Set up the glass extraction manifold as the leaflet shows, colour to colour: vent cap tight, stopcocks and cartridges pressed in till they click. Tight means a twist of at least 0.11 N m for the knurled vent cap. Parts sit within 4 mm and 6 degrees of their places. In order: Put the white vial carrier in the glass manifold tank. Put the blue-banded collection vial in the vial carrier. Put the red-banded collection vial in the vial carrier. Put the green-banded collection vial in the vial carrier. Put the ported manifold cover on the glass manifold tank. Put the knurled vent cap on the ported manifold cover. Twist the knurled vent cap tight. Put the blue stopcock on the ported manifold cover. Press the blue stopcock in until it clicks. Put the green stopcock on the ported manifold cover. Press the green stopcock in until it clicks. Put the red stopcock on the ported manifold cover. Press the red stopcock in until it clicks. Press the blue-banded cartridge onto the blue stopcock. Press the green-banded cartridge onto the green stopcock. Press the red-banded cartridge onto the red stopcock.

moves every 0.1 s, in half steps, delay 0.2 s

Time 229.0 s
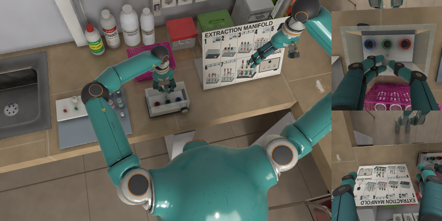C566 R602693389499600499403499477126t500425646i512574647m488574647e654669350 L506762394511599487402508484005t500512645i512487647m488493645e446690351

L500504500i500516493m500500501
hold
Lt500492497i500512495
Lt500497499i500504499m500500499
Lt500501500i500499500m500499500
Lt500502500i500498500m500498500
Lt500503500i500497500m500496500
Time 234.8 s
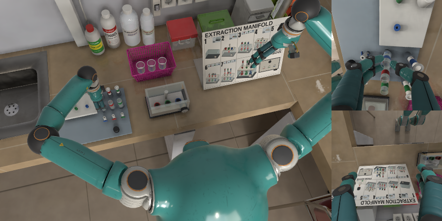C566 R602692389499600499403499477126t500425646i512574647m488574647e654669350 L431770381501600496478504597012t500516645i512486646m488486646e408694314

L506426501502504501500
L516414500500512500500
L538414502500526500500
L559428504500542500500e516470520
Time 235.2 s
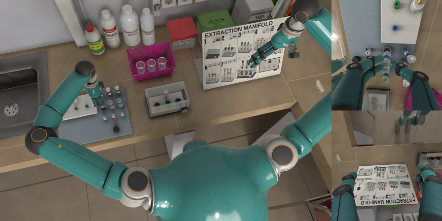C566 R602692389499600499403499477126t500425646i512574647m488574647e654669350 L432758381501600497480503598012t500515645i512486646m488486646e408691312

L580452507497558501500
L592472506497568501500
L601488507500572500500
L603496508501574498500
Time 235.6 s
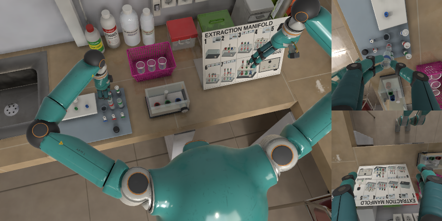C566 R602693389499600499403499477126t500425646i512574647m488574647e654670350 L446745382499600496515504599012t500515645i512486646m488486646e412685316

L604500506498574499500
L602500505498574499500e545498556
L601500507498574499500
L603500508498574499500
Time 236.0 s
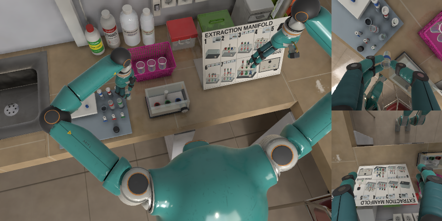C566 R602692389499600499403499477126t500425646i512574647m488574647e654670350 L468744383498600497565504576012t500515645i512486646m488486646e419685327

L603500508500574500500
L603500508501574498500
L603500508501574498500
L601502507500574500500
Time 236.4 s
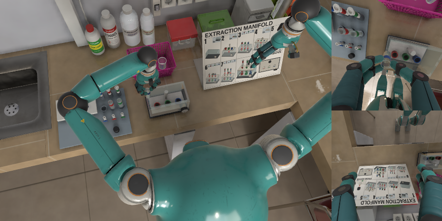C566 R602692389499600499403499477126t500425646i512574647m488574647e654670350 L490744385496600498595504530012t500515645i512486646m488486646e430686340

L600506504498572499500e577502543
Re500494496 L597514505498570499500
L579534506500558500500
L557552504500542500500
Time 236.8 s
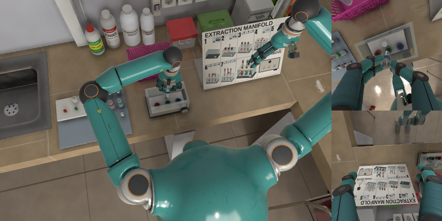C566 R602693389499600499403499477126t500425646i512574647m488574647e654670350 L512745386496600500597504476012t500515645i512486646m488486646e446687350

L531556501501524498500
L512548502501510498500
L502530501
hold
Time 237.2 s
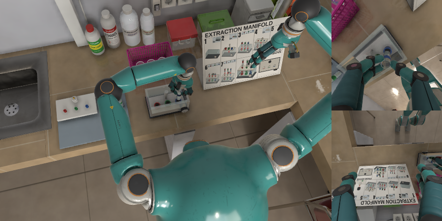C566 R602693389499600499403499477126t500425646i512574647m488574647e654669349 L522755387496600501587504451012t500515645i512486646m488486646e456692355

hold
hold
L500506500
L500512500501500503500
L500512500
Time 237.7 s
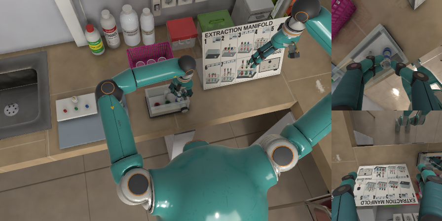C566 R602692389499600499403499477126t500425646i512574647m488574647e654669349 L523757387496600501587504451012t500515645i512486646m488486646e456694356

L500504500
hold
hold
hold
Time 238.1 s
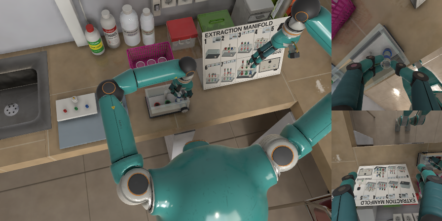C566 R602693389499600499403499477126t500425646i512574647m488574647e654669349 L522759387495600501587505451012t500515645i512486646m488486646e457695356

L500510500
L501520498
L501530498
L500530500
L499520502
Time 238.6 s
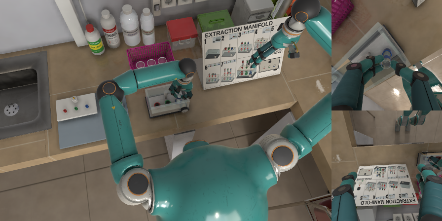C566 R602693389499600499403499477126t500425646i512574647m488574647e654669349 L523762387495600501587505451012t500515645i512486646m488486646e457696356

hold
L500500500
hold
Lt500495498i500505498m500505498
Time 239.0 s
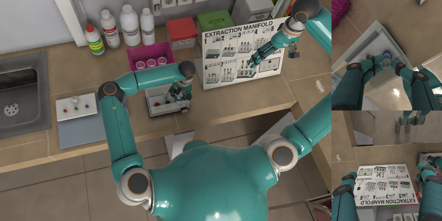C566 R602692389499600499403499477126t500425646i512574647m488574647e654669349 L522765387495600501587505451012t500515645i512486646m488486646e457699356

Lt500498500i500502500m500502500
Lt500501500i500499500m500499500
Lt500502500i500498500m500498500
Lt500503500i500496500m500496500
Lt500503500
Lt500503500
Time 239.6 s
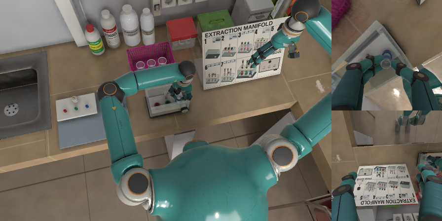C566 R602693389499600499403499477126t500425646i512574647m488574647e654669349 L522765387495600501587505451015t500517645i512484647m488485647e457699356

Lt500504500
hold
Lt500504501
L500496500t500504501
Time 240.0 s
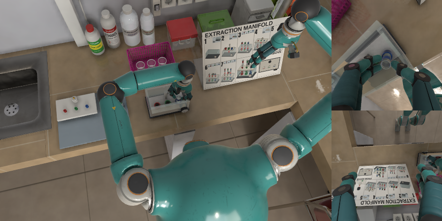C566 R602693389499600499403499477126t500425646i512574647m488574647e654669349 L522765387495600501587505451019t500518644i512481647m488482647e457699356

L501478498t500505501
L498456499
L482442499500504500500t500500501i500499500m500499500
L462442498500510500500t500499500m500498500
L437456495498520499500
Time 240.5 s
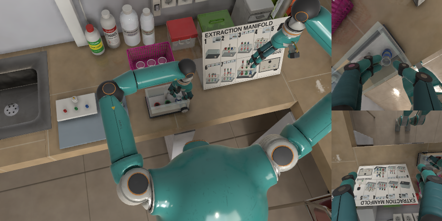C566 R602693389499600499403499477126t500425646i512574647m488574647e654669349 L522761387495600501587505451024t500522645i512481647m488482647e456696356

L412472496500526500500t500499500
L399486493500530500500
L396496494499532502500
L396500494499532502500
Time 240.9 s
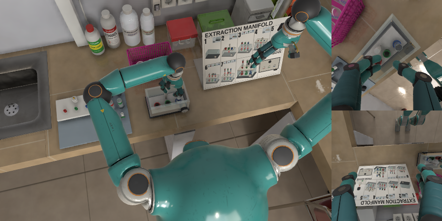C566 R602693389499600499403499477126t500425646i512574647m488574647e654669349 L509751386496600502580505440024t500521645i512481647m488480647e445691350

L396500494500530500500e428496443
L396500494500530500500e433494439
L395502493498530499500e438498437
L396502494500530500500
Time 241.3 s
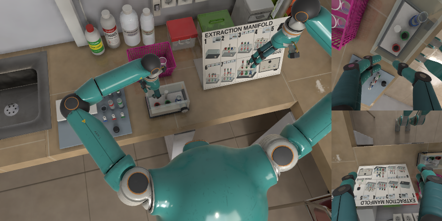C566 R602693389499600499403499477126t500425646i512574647m488574647e654669349 L487750385496600504564505423023t500521645i512481647m488480647e428691339

L396504494500532500500
L396506494499532502500
L398514495499530502500
L407526495500528500500
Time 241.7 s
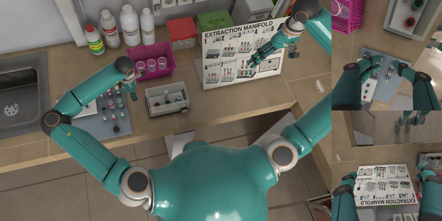C566 R602693389499600499403499477126t500425646i512574647m488574647e654669349 L464751384498600505544505411023t500521645i512480647m488480647e416691325

L420538496500524500500
L450544496500516500500
L478542499
L493526501
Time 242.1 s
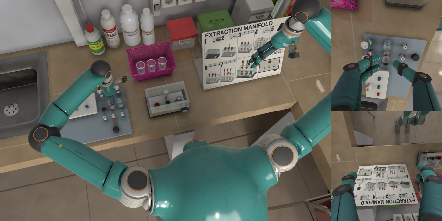C566 R602692389499600499403499477126t500425646i512574647m488574647e654669349 L444756383499600505525505403023t500521645i512480647m488480647e409693314

L500510500
hold
hold
L500516500499500497500
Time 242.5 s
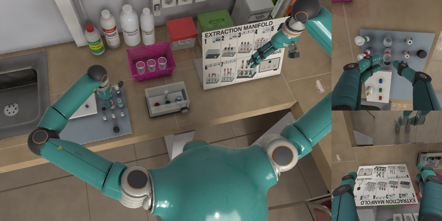C566 R602692389499600499403499477126t500425646i512574647m488574647e654669349 L441762382499600505523505403023t500521645i512480647m488480647e408696313

L500532500e501506503
L499538497499500497500
L500530500
L500520500
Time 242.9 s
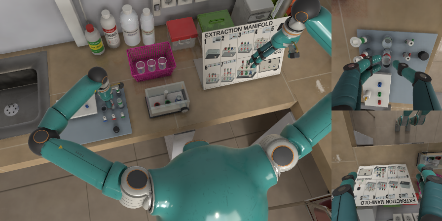C566 R602692389499600499403499477126t500425646i512574647m488574647e654669349 L441766382500600505523505403023t500521645i512480647m488480647e408696313

hold
hold
Lt500496500i500504500m500505500
Lt500495500i500505500
Lt500495500i500505500m500505500
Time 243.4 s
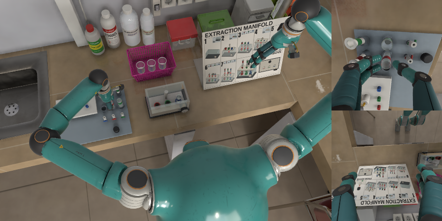C566 R602693389499600499403499477126t500425646i512574647m488574647e654669349 L442770382501600505523505403023t500521645i512480647m488480647e408698314

Lt500495500i500505500m500505500
Lt500500499i500505500m500501500
Lt500499500i500501500m500502500
Lt500495498i500502498m500504498
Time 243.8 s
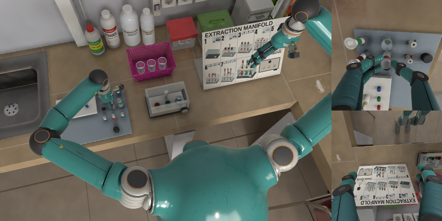C566 R602693389499600499403499477126t500425646i512574647m488574647e654669349 L442770382501600505523505403014t500516646i512485647m488484647e408698313

Lt500491497i500504498m500506498
Lt500492497
hold
hold
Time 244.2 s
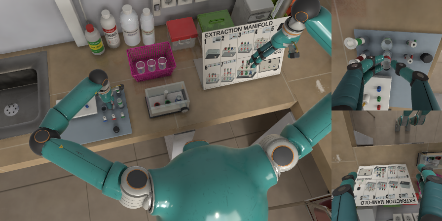C566 R602693389499600499403499477126t500425646i512574647m488574647e654669349 L442770382501600505523505403013t500516645i512486646m488485647e408698313

L500476500i500505498m500506498
L501448498500502500500
L507420499500504500500
L516408500500506500500
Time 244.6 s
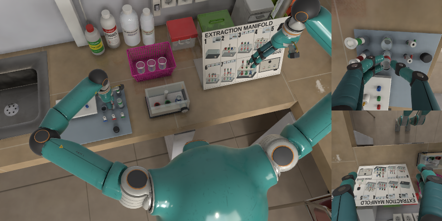C566 R602693389499600499403499477126t500425646i512574647m488574647e654669349 L441768382501600505523504403012t500515645i512486646m488485647e408697313

L538410500500516500500
L560424498500526500500
L582448499499536502500e523482537
L597472498499542502500e531486548
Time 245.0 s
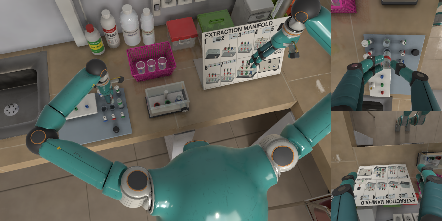C566 R602692389499600499403499477126t500425646i512574647m488574647e654669349 L445750382501600505516505401012t500515645i512487646m488485647e409691313

L606488498497546501500e536494556
L606496498498546499500e539500558
L606502498500546500500
L605500500500546500500
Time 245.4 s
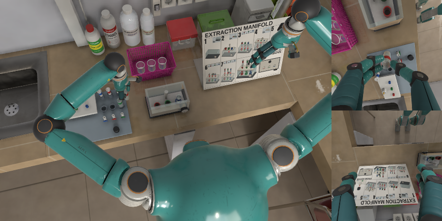C566 R602692389499600499403499477126t500425646i512574647m488574647e654668349 L465742382502600504486504401012t500515645i512487646m488485647e415688323

L594504498500540500500
L578514499500534500500
L557538499501526498500
L538562500499518497500
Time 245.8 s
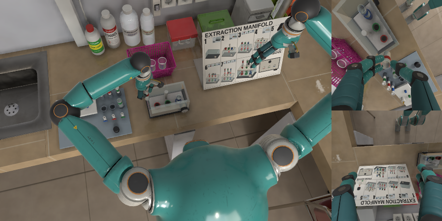C566 R602693389499600499403499477126t500425646i512574647m488574647e654669349 L487742381502600503455504411012t500515645i512487646m488485647e425689336

L519566499
L507554499500502500500e503520506
L503530499
L500510500
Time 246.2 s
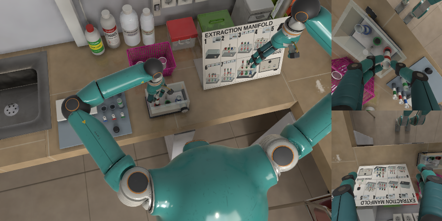C566 R602693389499600499403499477126t500425646i512574647m488574647e654669349 L496753381504600502443504418012t500515645i512487646m488485647e430696341

hold
hold
L498506499503500499500
L497510496
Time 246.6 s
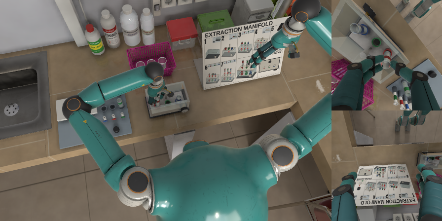C566 R602692389499600499403499477126t500425646i512574647m488574647e654669349 L497757381503600503443504418012t500515645i512487646m488485647e430697341

L497508496503500499500
hold
hold
hold
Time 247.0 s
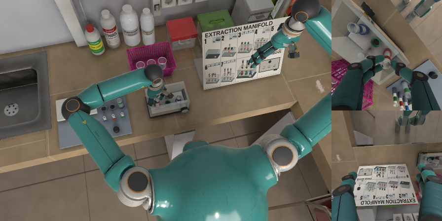C566 R602693389499600499403499477126t500425646i512574647m488574647e654669349 L496759380504600504443506418012t500515645i512487646m488485647e429697341

L500504500497500501500
L500510500
L500516500
L500520500
L500524500
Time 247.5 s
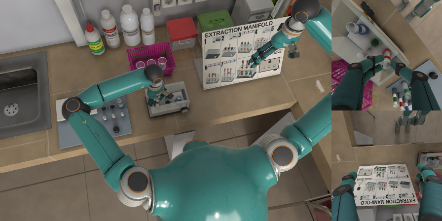C566 R602693389499600499403499477126t500425646i512574647m488574647e654669349 L496760380504600504443505418012t500515645i512487646m488485647e429698341

L500524500
L500514500
hold
Lm500507498
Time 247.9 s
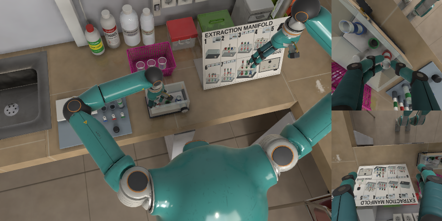C566 R602693389499600499403499477126t500425646i512574647m488574647e654669349 L496764380504600504443505418012t500515645i512487646m488485647e429700341

Lm500507497
Lt500494498i500504499m500505498
Lt500498500i500501500m500502500
L500500500t500501500i500499500m500499500
Lt500502500i500498500m500498500
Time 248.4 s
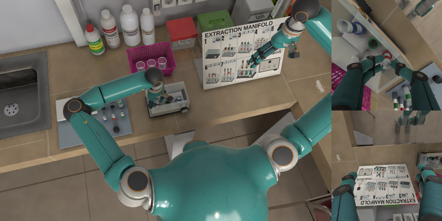C566 R602693389499600499403499477126t500425646i512574647m488574647e654669349 L496765380504600504443505418012t500515645i512486646m488485647e429701341

Lt500504500i500497500m500497500
Lt500505500i500496500m500496500
hold
Lt500505500
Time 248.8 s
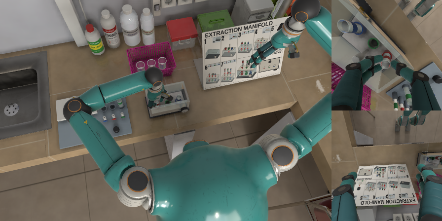C566 R602693389499600499403499477126t500425646i512574647m488574647e654669349 L496765381504600504443505418017t500517645i512484647m488482647e429701341

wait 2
Lt500504501
L501502498t500504501
L501498498
L501480498t500504501
L498458499
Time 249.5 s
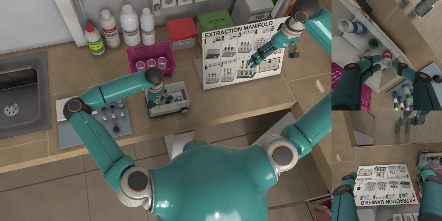C566 R602693389499600499403499477126t500425646i512574647m488574647e654669349 L496765381504600504443505418022t500520645i512481647m488480647e429701341

L486442501500492500500t500501501
L467442503500482500500t500498500i500499500
L440454506500468500500
L417470507500456500500
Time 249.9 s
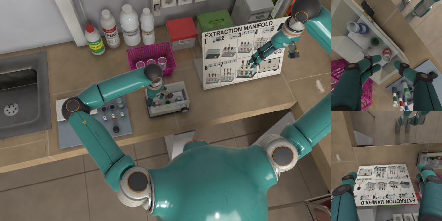C566 R602692389499600499403499477126t500425646i512574647m488574647e654669349 L495757381504600503445505417026t500524646i512481647m488480647e429697340

L403488507500448500500
L399498509500446500500e456490447
L399508509500444500500e460492447
L402514509500446500500e467498452
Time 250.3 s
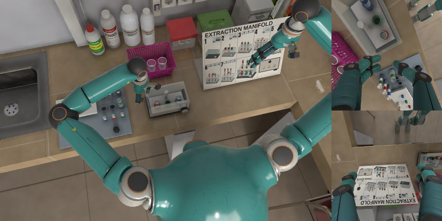C566 R602693389499600499403499477126t500425646i512574647m488574647e654669349 L479750382503600504472505404024t500522646i512480647m488480647e420693331

L412530507500452500500
L425542508500460500500
L454544505500476500500
L480542503500490500500
